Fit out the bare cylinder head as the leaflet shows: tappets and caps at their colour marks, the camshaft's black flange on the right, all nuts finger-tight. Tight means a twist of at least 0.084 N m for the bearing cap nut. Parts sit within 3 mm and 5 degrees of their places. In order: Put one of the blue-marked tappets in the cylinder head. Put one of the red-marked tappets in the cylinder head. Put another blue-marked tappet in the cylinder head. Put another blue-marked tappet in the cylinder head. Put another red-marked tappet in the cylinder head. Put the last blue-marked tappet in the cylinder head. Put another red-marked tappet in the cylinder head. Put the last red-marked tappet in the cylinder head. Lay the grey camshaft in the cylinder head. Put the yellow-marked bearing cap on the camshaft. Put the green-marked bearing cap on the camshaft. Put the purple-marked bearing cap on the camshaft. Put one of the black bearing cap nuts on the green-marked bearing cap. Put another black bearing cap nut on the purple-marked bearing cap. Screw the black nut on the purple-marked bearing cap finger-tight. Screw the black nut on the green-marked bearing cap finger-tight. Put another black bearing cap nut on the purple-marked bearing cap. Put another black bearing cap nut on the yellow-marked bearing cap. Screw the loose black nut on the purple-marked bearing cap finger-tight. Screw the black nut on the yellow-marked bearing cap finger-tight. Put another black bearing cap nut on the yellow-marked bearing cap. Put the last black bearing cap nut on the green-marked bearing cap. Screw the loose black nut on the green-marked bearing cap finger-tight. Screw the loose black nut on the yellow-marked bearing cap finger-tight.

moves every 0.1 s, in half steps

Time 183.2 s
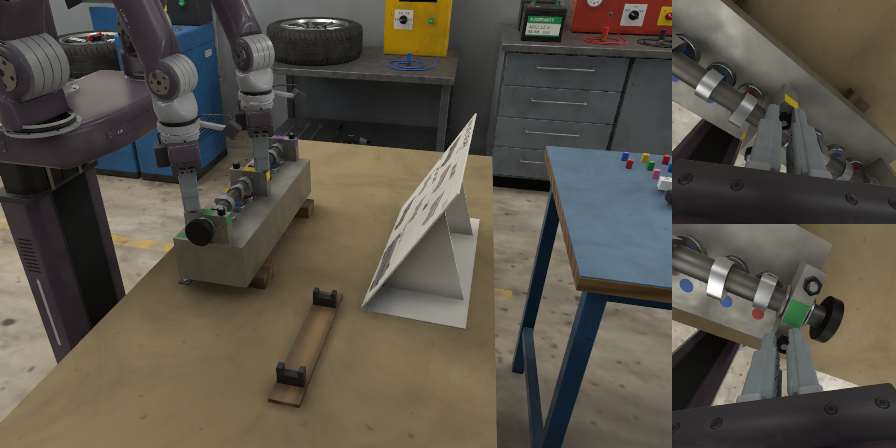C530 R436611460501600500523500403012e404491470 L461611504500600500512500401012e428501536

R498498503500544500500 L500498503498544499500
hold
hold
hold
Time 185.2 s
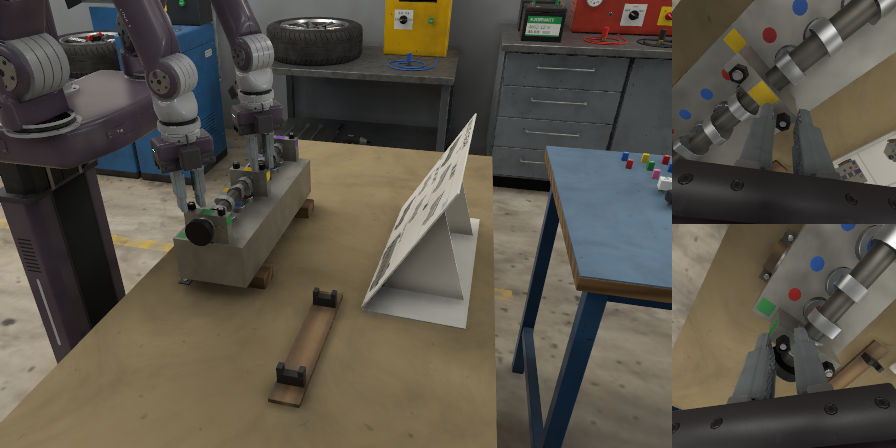C530 R436610460501600500578499562022e404491470 L461611505500600500585499553022e427501536

R496498502500384500500 L499498502498382499500
R497498500500384500500 L499498502498384499500
R499498502500382500500 L497498500500384500500
R499498502500382500500 L497500500500382500500
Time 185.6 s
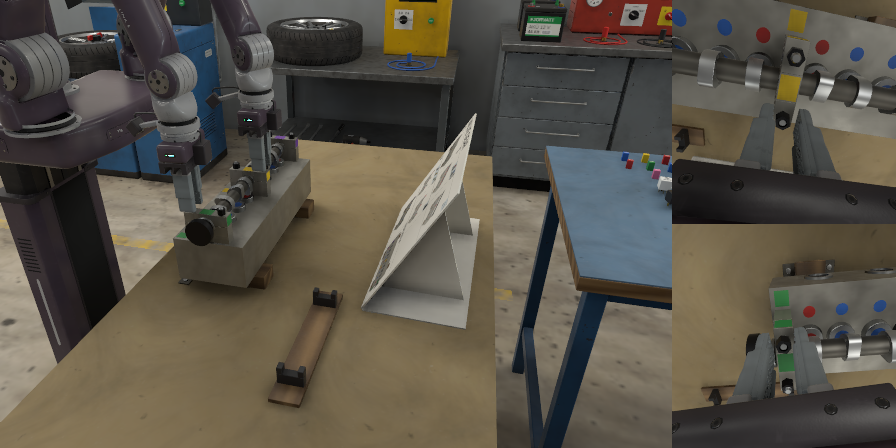C530 R436610460501600500503500600022e404491470 L461611505501600500514500599022e427501536

R499498502500382500500 L499500502498382499500
R499498502498382499500 L499498502498382499500
R499498502498382499500 L499498502499382502500
R499498502500384500500 L499498502499384502500
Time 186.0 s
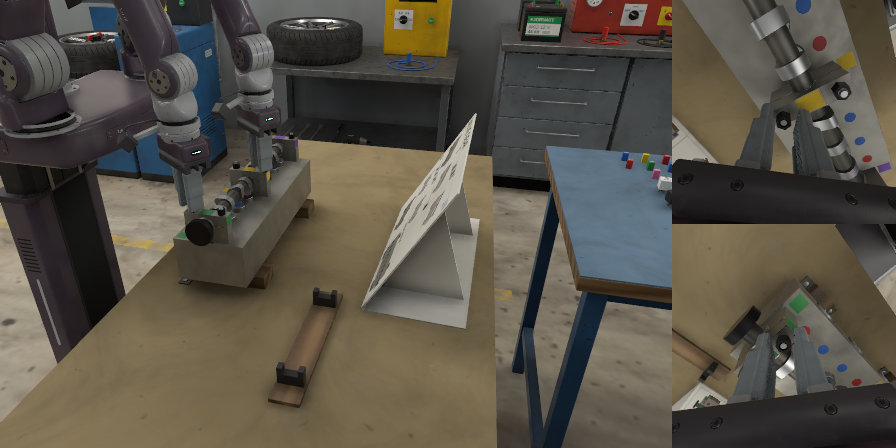C530 R436610460501600500433501574022e404491470 L461611505501600500441500581022e428501536

R499498502500384500500 L499498502500384500500
R499498502500382500500 L499498502500382497500
R496498502498382499500 L499498502498382499500
R496498502498382499500 L498498503500382500500
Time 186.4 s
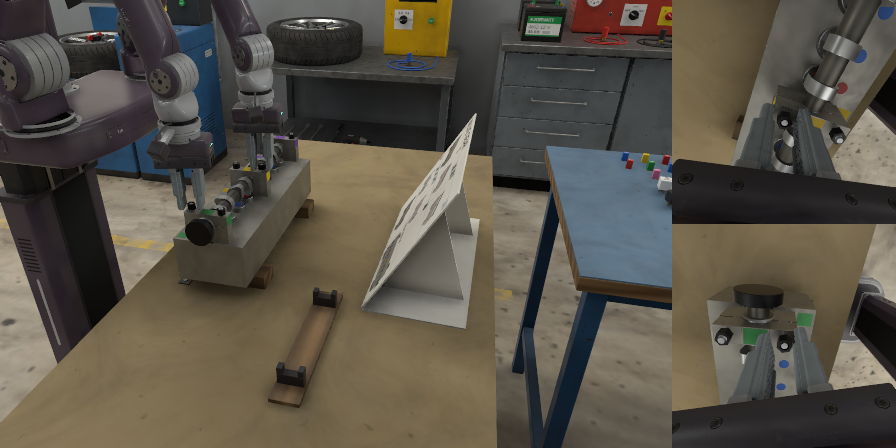C530 R436610460501600500401501486022e404491470 L461611505501600500400501497022e428501536

R499498502500410500500 L498498503500408500500
R499500502500456500500 L499498502500456500500
R499500502
R499498502
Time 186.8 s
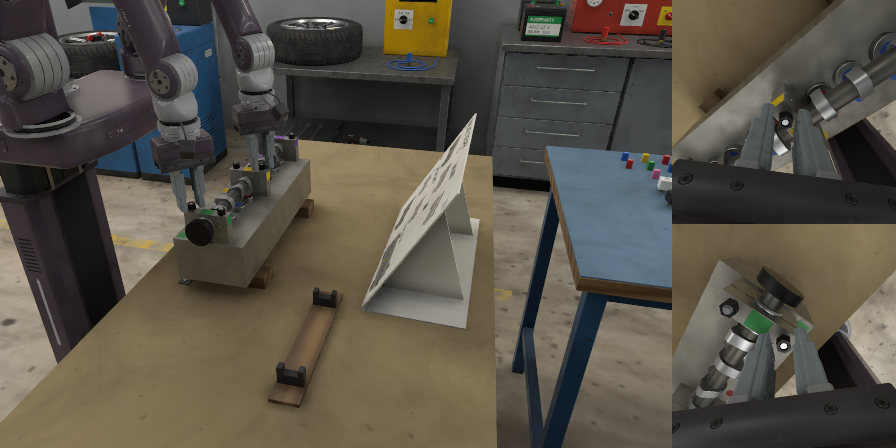C530 R436610460501600500415500447022e404491470 L461611505500600500410500456022e428501536

hold
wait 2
L496498502
hold
hold
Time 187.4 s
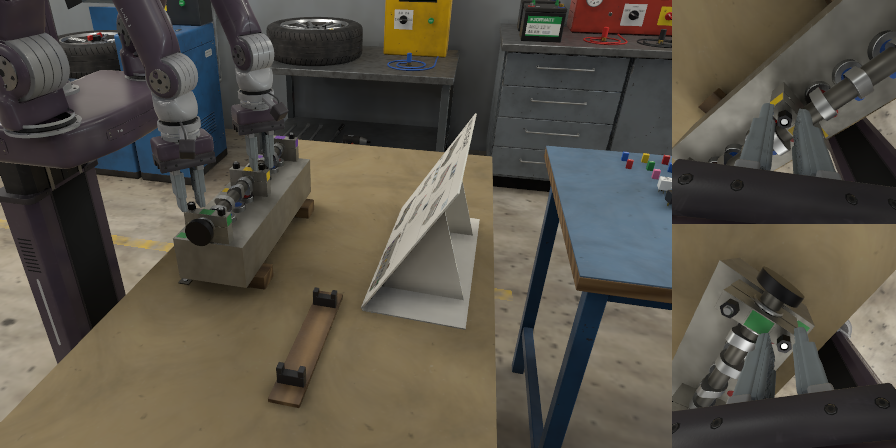C530 R436610460501600500415501447022e404491470 L461611505500600500410500457022e427501536

hold
R499498502500500500478 L499500502500500500478
hold
hold
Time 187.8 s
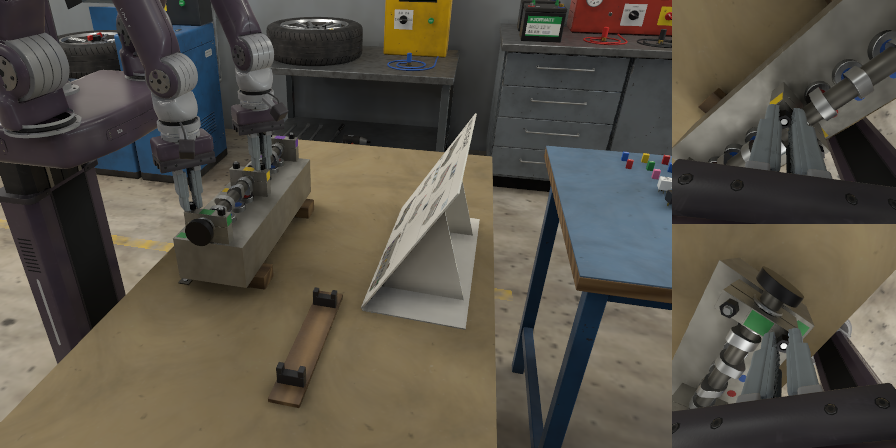C530 R436610460501600500415501447012e404491470 L461611505500600500410500457012e427501536

hold
R499498502500526500500 L499498502500526500500
R499498502500572500500 L499498502500572500500
R499498502500604500500 L499498502500604500500
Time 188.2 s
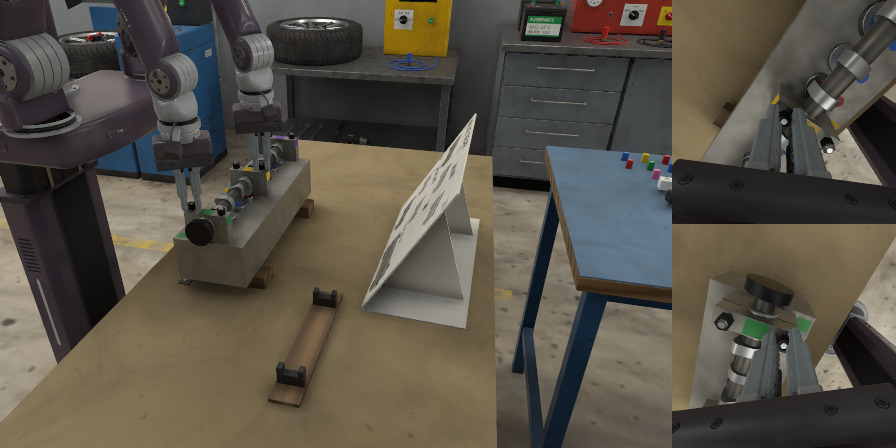C530 R436610460501600500402501479012e404491470 L461611505500600500400500490012e427501536

R499498502500614500500 L499498502500614500500
R499498502500618500500 L499498502500616500500
R499500502500618500500 L496500502500618500500
R499500502500618500500 L496500502500618500500
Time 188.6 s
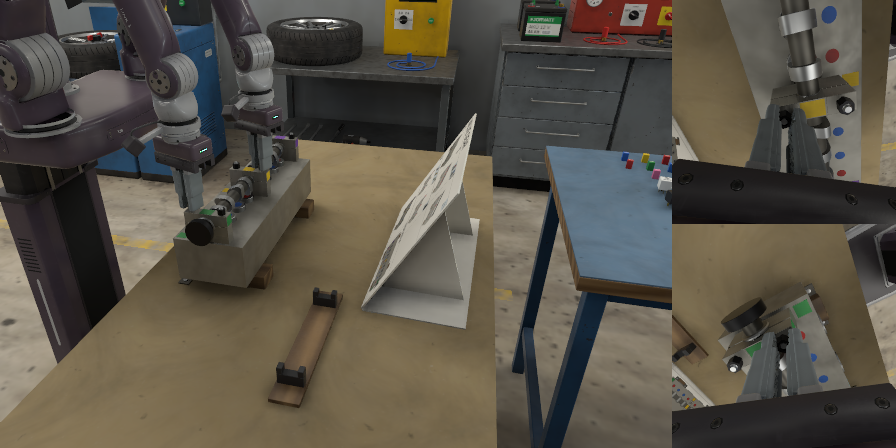C530 R436610460501600500421501561012e404491470 L461611505501600500428501570012e427501536

R499500502500618500500 L496500502500618500500
R498500503500616500500 L496500502502618501500
R498500503500616500500 L495500503502616501500
R498500503500618500500 L495500503500616500500
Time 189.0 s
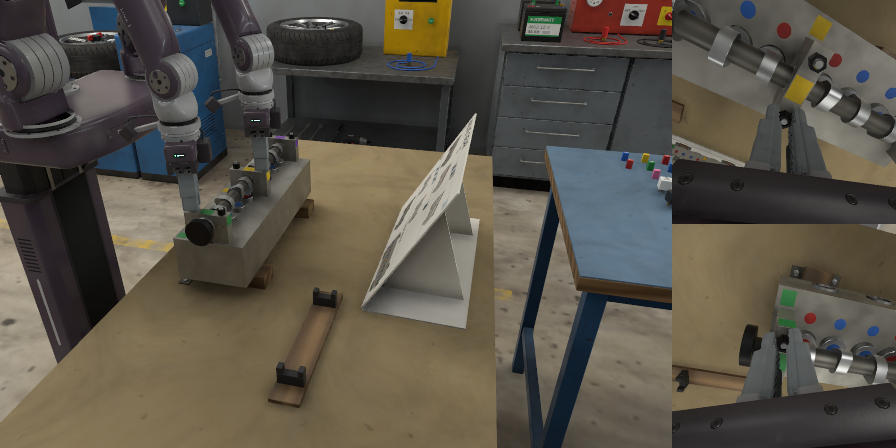C530 R436610460501600500485500599012e404491470 L461611504501600500496500600012e427501536

R498500503500618500500 L495500503502618501500
R498500503500618500500 L495500503502618501500
R498500503500616500500 L495500506502618501500
R498500503500616500500 L495500506502618501500
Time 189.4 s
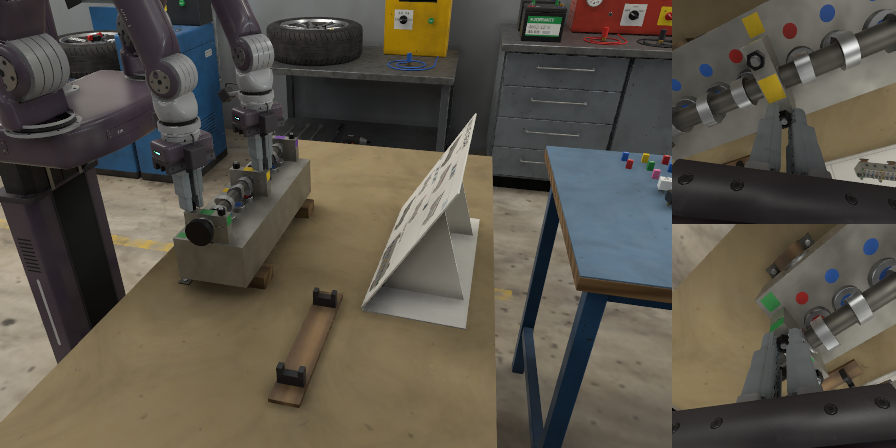C530 R436610460501600500574500567012e404491470 L461611504501600499581500558012e427501536

R498500503500618500500 L495500506502616501500
R498500503500618500500 L497500508500616500500
R498500503500618500500 L497500508501618498500
R498500503500618500500 L497500508503618500500
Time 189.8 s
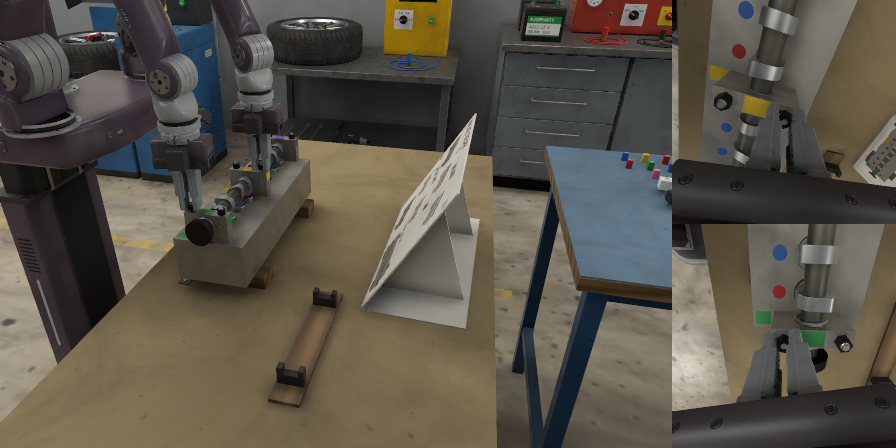C530 R436610460501600500599499486012e404491470 L461611504501600499597499476012e427501536

R498500503500618500500 L498500506503618500500
R499500504500616500500 L498500506501618498500
R499500504500616500500 L499500507501618498500
R499500504500618500500 L499500507501618498500
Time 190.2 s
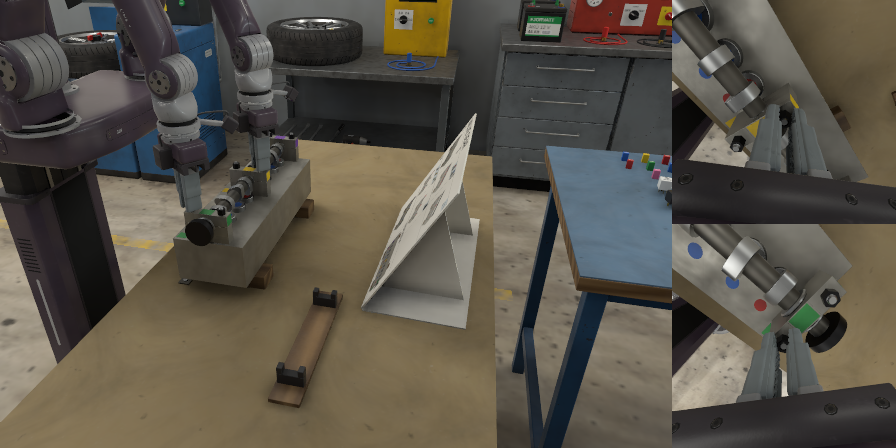C530 R436610460501600500554500416012e404491470 L460611504501600500543499410012e427501536

R499500504500618500500 L501500506500616500500
R499500504500592500500 L501500506500590500500
R500500503500546500500 L499500504501546498500
hold
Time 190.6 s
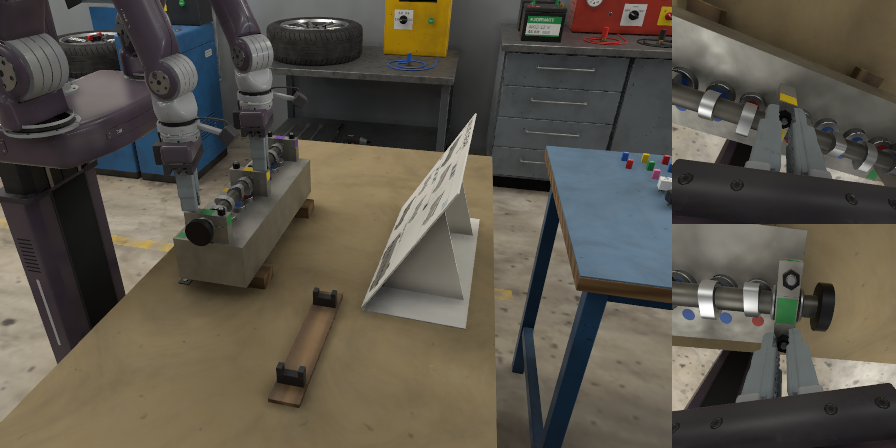C530 R436611460501600500503500400012e404491470 L460611505501600500492500400012e428501536

hold
R500500503500498500510 L499500504500498500510
hold
L500498503
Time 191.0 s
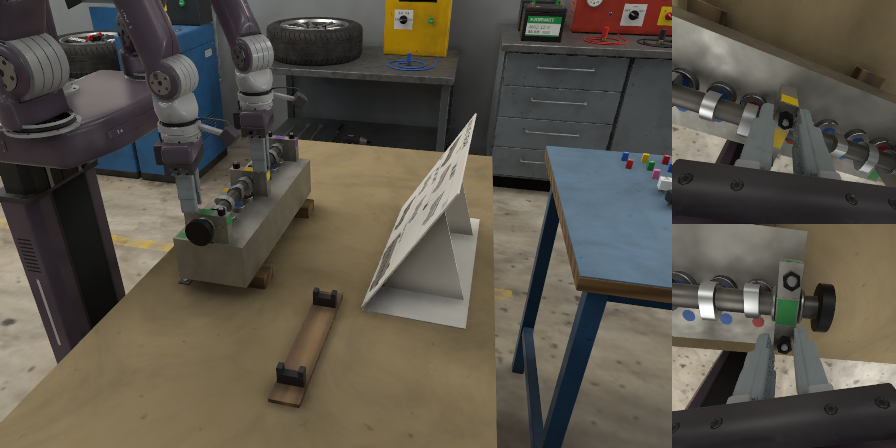C530 R436611460501600500503500400022e405492470 L461611505500600500493500400022e428501536

hold
R496496502500492500500 L499498502500492500500
R496496502500452500500 L496498502500452500500
R499498502500408500500 L499498502500408500500
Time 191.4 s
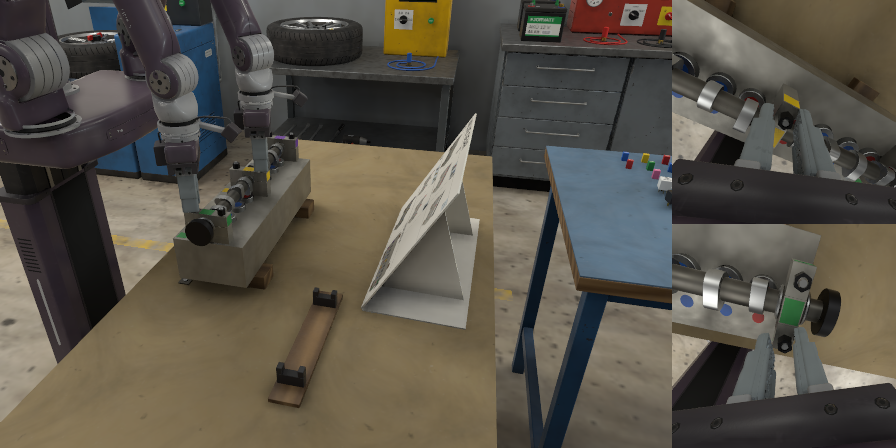C530 R436611460501600500518500402022e404491470 L461611505500600500507500400022e428501536

R499500502500386500500 L499498502500386500500
R499500502501382498500 L499500502500382500500
R499498502501382498500 L499498502500384500500
R499496502500384500500 L499498502500384500500
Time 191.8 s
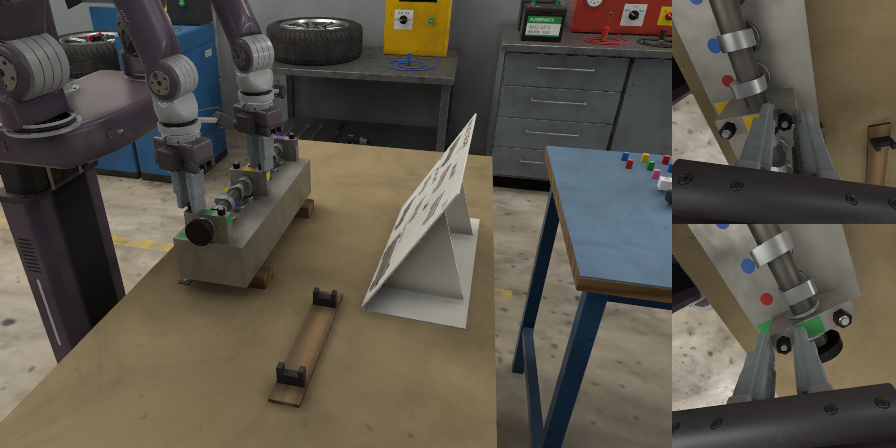C530 R436611460501600500586499449022e404491470 L461611505500600500580500440022e428501536

R499498502500384500500 L499498502500382500500
R499498502500382500500 L498500503500382500500
R497498500500382500500 L499498502500384500500
R498498503500382500500 L497498500500382500500
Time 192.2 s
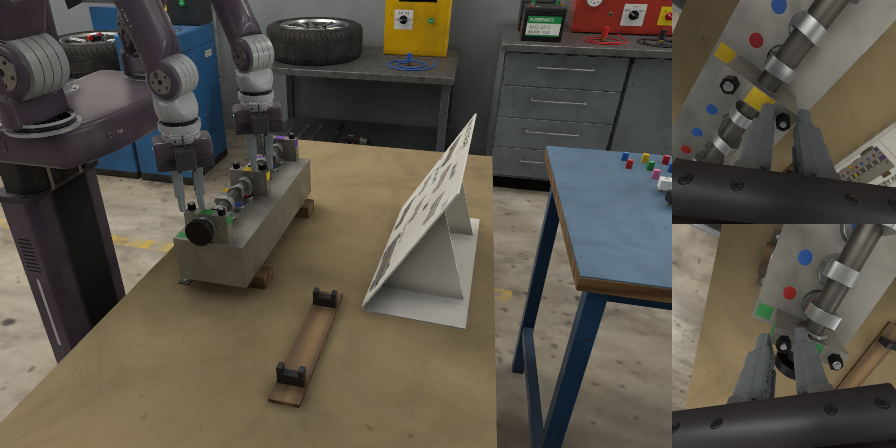C530 R436611460501600500590500543022e404491470 L461611505500600500594500533022e428501536

R499500502500384500500 L497498500500382500500
R499500502500382500500 L498498503500382500500
R499498502500384500500 L499498502500384500500
R499498502500384500500 L499500502498384499500
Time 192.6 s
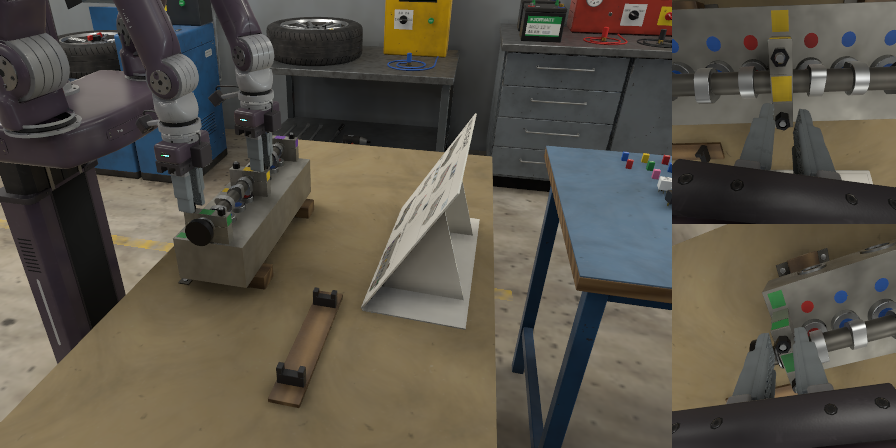C530 R436611460501600500535500594022e404491470 L461611505500600500545500589022e428501536

R497498500500382500500 L499500502498382499500
R497498500500382500500 L498498503500382500500
R499498502500382500500 L499498502500382500500
R498498503500384500500 L499498502500384500500
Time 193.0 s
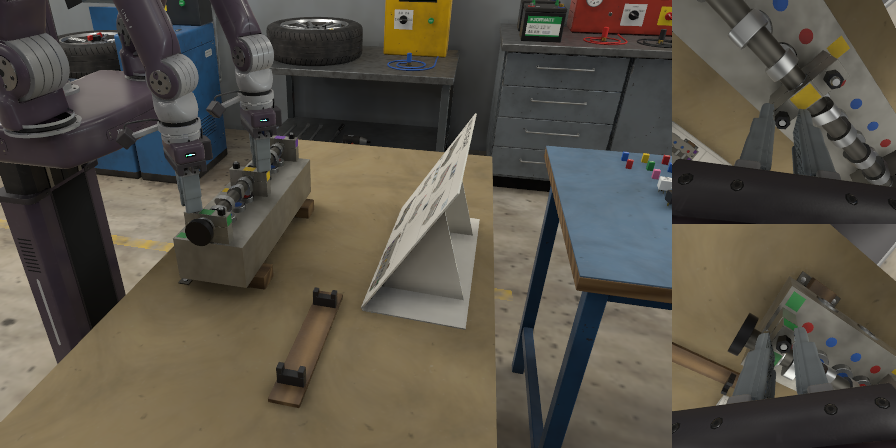C530 R436611460501600500442500581022e404491470 L461611505500600500451500587022e428501536

R498498503500384500500 L499498502498384499500
R499498502500382500500 L499498502498382499500
R499498502500382500500 L497498500500382500500
R499498502501382498500 L499498502500382500500
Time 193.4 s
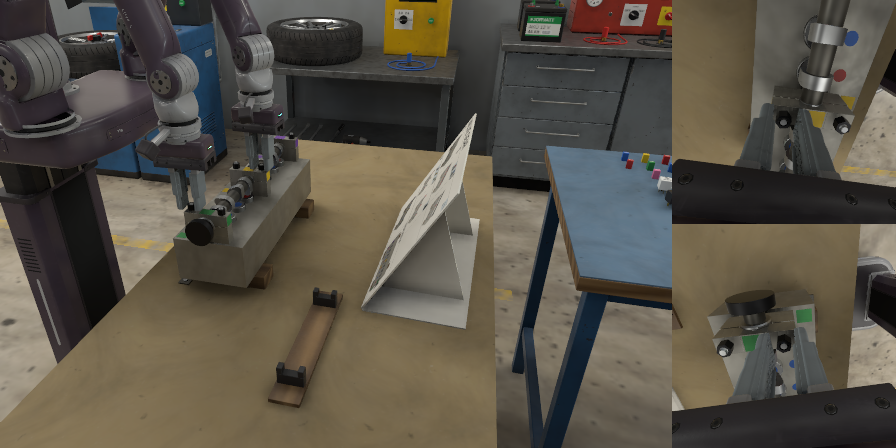C530 R436611460500600500400500507022e405491470 L461611505500600500402500518022e428501536

R499498502501382498500 L499498502498384499500
R497498500498392499500 L499498502498392499500
R497498500498432499500 L498498503500432500500
R499498502500474500500 L498498503500474500500
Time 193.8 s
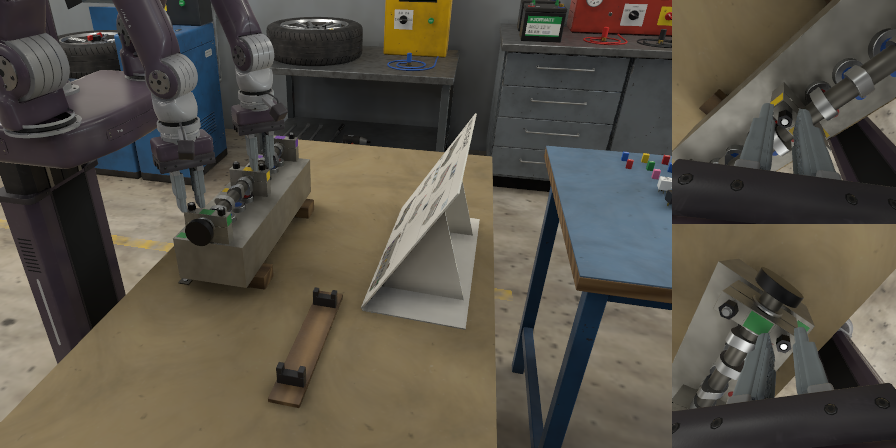C530 R436611460501600500414501448022e404491470 L461611505500600500409500458022e427501536

hold
hold
R498500503500502500478 L497500500500500500478
hold
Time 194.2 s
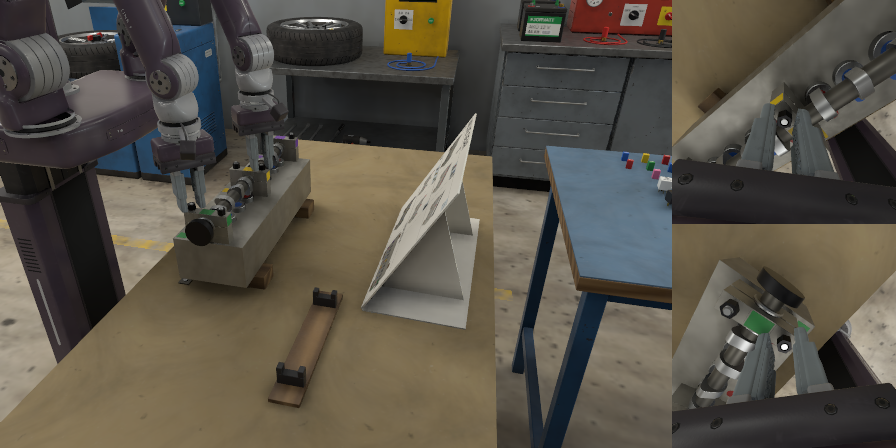C530 R436611460501600500415500447013e404491470 L461611505500600500410500456013e427501536

R499498502 L499498502
hold
R499498502500508500500 L499498502500510500500
R499498502498548499500 L499498502500550500500
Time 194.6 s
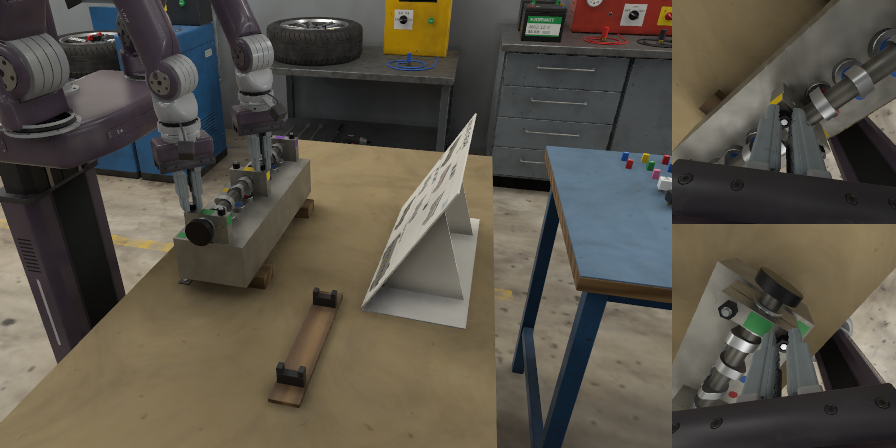C530 R436611460501600500414501449012e405491470 L461611505500600500409500459012e428501536

R499498502498592499500 L499498502500592500500
R499498502500614500500 L499498502500612500500
R499498502500616500500 L499498502500616500500
R499498502500616500500 L497498500500618500500
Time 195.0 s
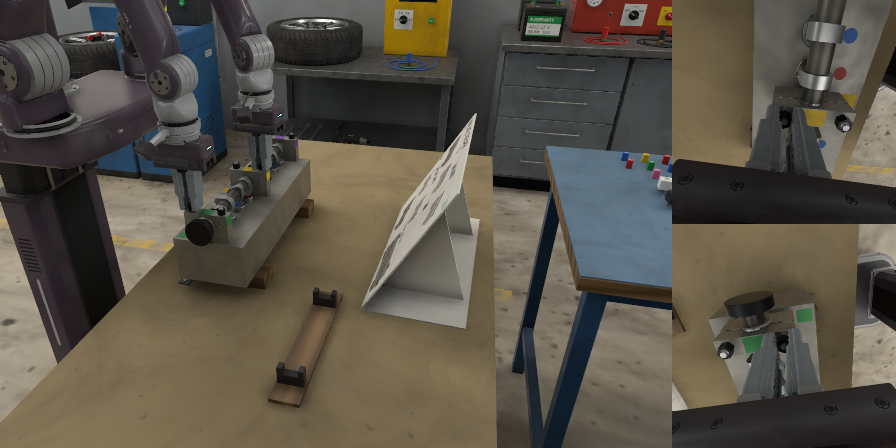C530 R436611460501600500405501532012e404491470 L461611505500600500410501543012e428501536

R499498502500618500500 L496498502500618500500
R499498502500618500500 L496498502500616500500
R499498502500618500500 L496498502500618500500
R498498503500618500500 L495498503500618500500
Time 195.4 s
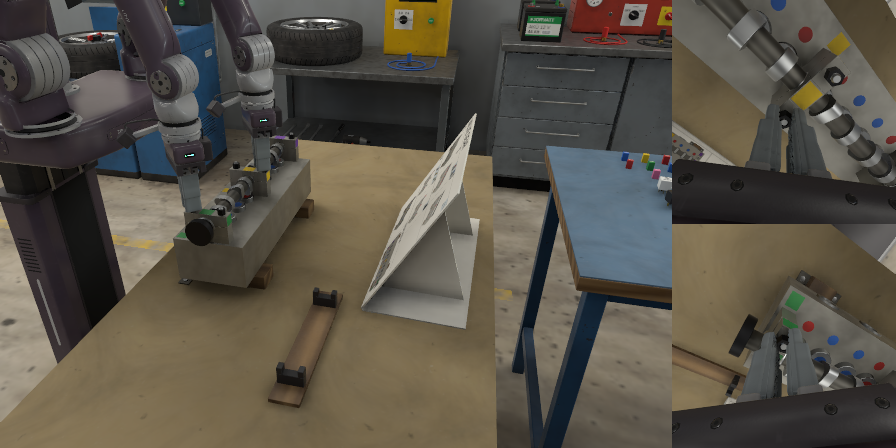C530 R436611460501600500465500594012e404491470 L461611505501600499475501597012e428501536

R498498503500616500500 L495498503502616501500
R498498503500616500500 L495498503502616501500
R498498503500618500500 L495498503500618500500
R498498503500618500500 L495498506500618500500
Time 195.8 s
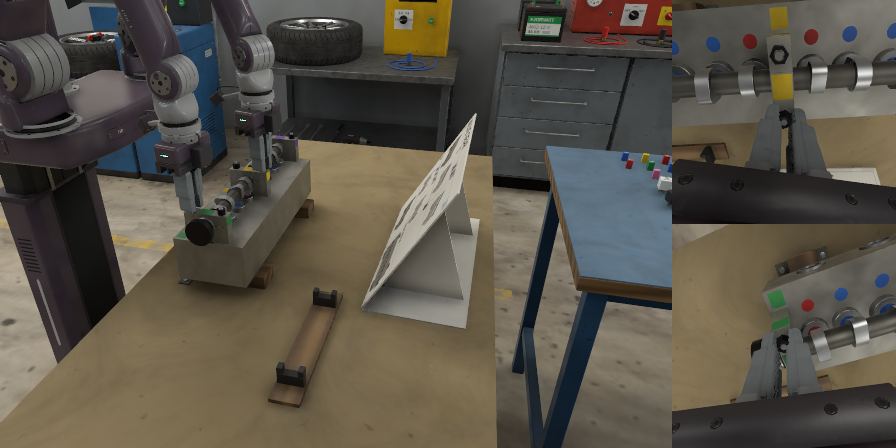C530 R436611460501600500549500587012e405491470 L461611504501600499558500581012e428501536

R498498503500618500500 L495498506502618501500
R498498503500616500500 L495498506503616500500
R498498503500616500500 L495498506501618498500
R498498503500618500500 L497498508500618500500
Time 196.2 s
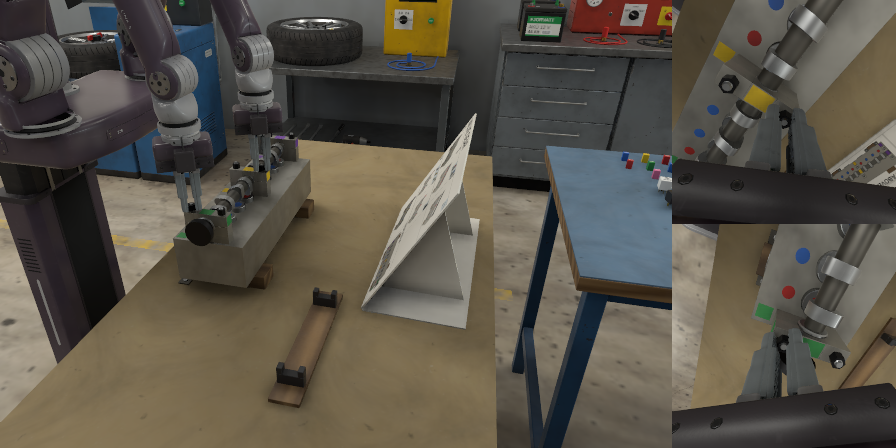C530 R436611459501600500598499519012e405491469 L461611504501600499600499508012e427501536

R498498503500618500500 L497498508503616500500
R499498504500618500500 L497498508503616500500
R499498504500618500500 L498498506503618500500
R499498504500616500500 L499500507500618500500
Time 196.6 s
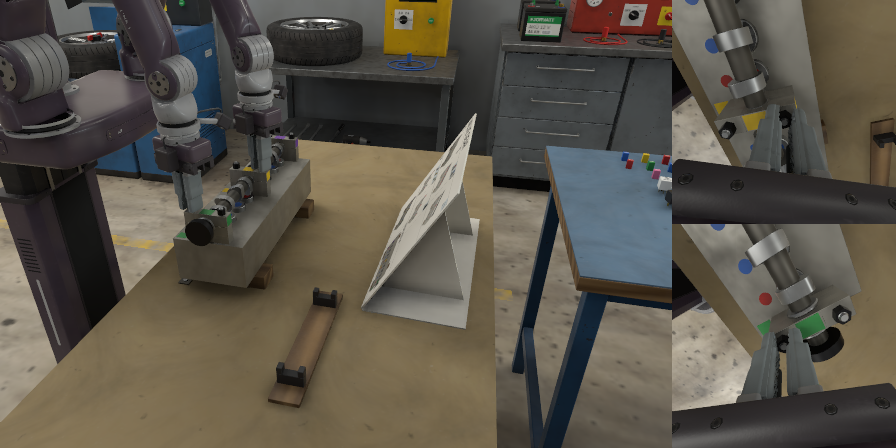C530 R436611460501600500578499437012e405491469 L460611504500600500570500429012e427501536

R499498504500616500500 L499500507500618500500
R499498504499618502500 L499500507501618498500
R499498504499610502500 L501500506501610498500
R500498503500570500500 L501498506501568498500
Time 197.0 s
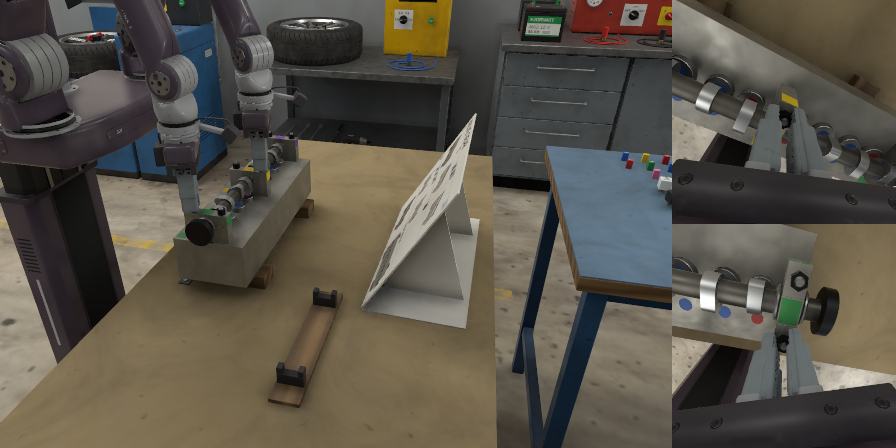C530 R436611460501600500508500400012e405491470 L460611504500600500497500400012e428501536

L499498504500524500500
L499498504500504500500
hold
R500498503500500500510 L499498504500498500510
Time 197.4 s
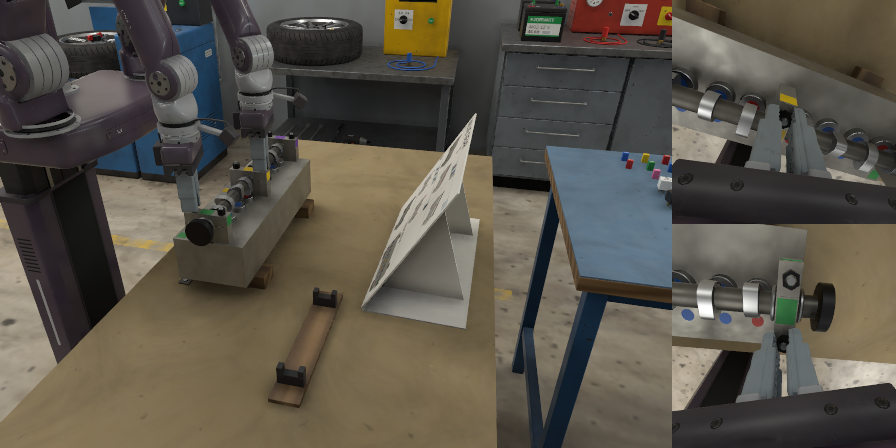C530 R436611460501600500504500400012e405491469 L460611505500600500492500400012e428501536

hold
hold
hold
R496498502498492499500 L499498502500492500500
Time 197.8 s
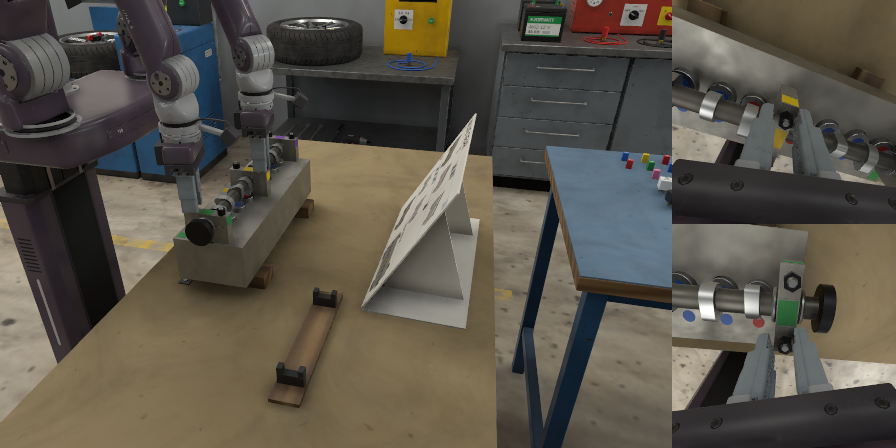C530 R436611460501600500504500400022e405491469 L461611505500600500493500400022e428501536

R496498502498452499500 L499500502500452500500
R499498502500408500500 L499500502500408500500
R499498502500386500500 L499498502500388500500
R499498502500382500500 L499498502500384500500
